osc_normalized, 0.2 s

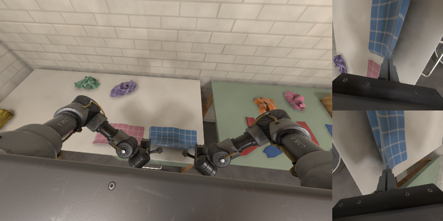R 343 -154 847, 59 0 -81, 81 0 59, 2. L 347 137 847, 59 0 -80, -80 0 -59, 2. Base. Head 6 57. Camera 119 8 1597, 54 5 -84, 10 -99 0

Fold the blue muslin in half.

[-0.069, -0.003, -0.070, 0.009, -0.030, 0.001, 1.00, -0.074, 0.003, -0.067, -0.002, -0.033, -0.002, 1.00, 0.000, 0.000, 0.000, 0.000, 0.000]
